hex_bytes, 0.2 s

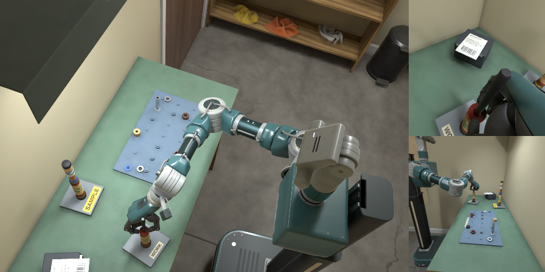R -76 1185 354, 15 92 -35, -99 11 -13, 14, tips 17 25 106, 18 66 108, 6 44 66, -10 42 58, -21 41 53. Camera 1332, 8 85 52, 100 -10 0

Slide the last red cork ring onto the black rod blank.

7FD7FF811800800800E23800800800800800800800800800800800800800800800
